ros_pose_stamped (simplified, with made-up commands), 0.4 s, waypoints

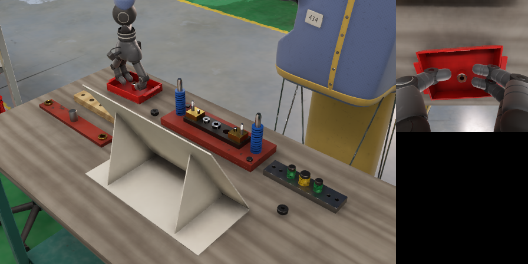R 545 -515 875, 0 0 -100, -2 -100 0, 41, tips 0 -33 159, 15 30 159, -15 32 160. Camera 1372 626 1651, -58 -57 -58, -70 72 -1
pose: {position: {x: 0.5451, y: -0.5152, z: 0.8749}, orientation: {x: 1.000, y: -0.012, z: -0.001, w: 0.002}}
gripper: {position: 0.0414}
thumb: {thumb_x: 0.0000, thumb_y: -0.0333, thumb_z: 0.1591}
index: {index_x: 0.0152, index_y: 0.0297, index_z: 0.1593}
middle: {middle_x: -0.0152, middle_y: 0.0315, middle_z: 0.1601}

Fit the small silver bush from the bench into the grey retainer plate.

pose: {position: {x: 0.5452, y: -0.5153, z: 0.8832}, orientation: {x: 1.000, y: -0.012, z: -0.001, w: 0.002}}
gripper: {position: 0.0423}
thumb: {thumb_x: 0.0000, thumb_y: -0.0330, thumb_z: 0.1591}
index: {index_x: 0.0152, index_y: 0.0305, index_z: 0.1590}
middle: {middle_x: -0.0152, middle_y: 0.0322, middle_z: 0.1599}
